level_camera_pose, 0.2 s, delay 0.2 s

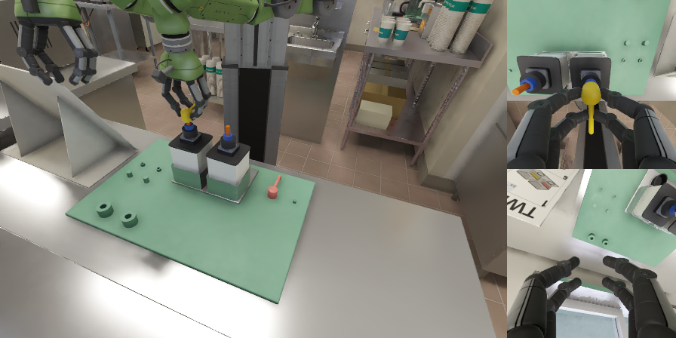R -363 199 503, 2 96 -28, 100 -1 4, 33, tips 18 -24 147, 18 25 147, -18 24 146, -18 -24 147. L -148 306 589, 3 100 9, -92 -1 39, 21, tips 19 17 145, 18 -19 145, -18 -9 143, -18 9 143. Base. Camera 1353, 3 64 77, 100 -4 0
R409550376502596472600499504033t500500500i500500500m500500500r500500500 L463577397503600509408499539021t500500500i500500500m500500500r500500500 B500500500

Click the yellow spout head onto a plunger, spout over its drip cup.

R409550376502596472600500504033t500501500i500501500 L463578397503600509408499539008t500501500i500500501m500499500r500501500
